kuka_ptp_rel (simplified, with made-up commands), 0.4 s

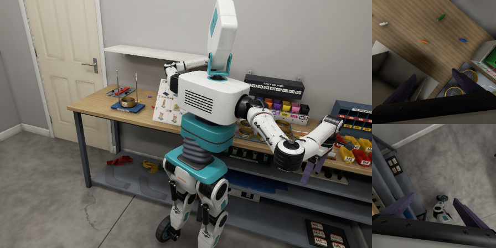R joints 94 137 -86 131 -88 97 -89, 130 -521 113, 0 0 -100, -99 13 0, 128. L joints 88 57 -74 98 -89 105 -70, 465 314 165, -1 1 -100, 93 -36 -1, 117. Torso joints 385. Base. Camera -870 -609 750, 68 57 -46, 67 -74 7

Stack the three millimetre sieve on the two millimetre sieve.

R: PTP_REL {A1 0.00, A2 0.00, A3 -0.16, A4 -0.01, A5 -0.10, A6 -0.11, A7 -0.01}
L: PTP_REL {A1 -0.76, A2 -15.49, A3 -2.35, A4 -8.71, A5 -3.04, A6 -2.78, A7 22.60}
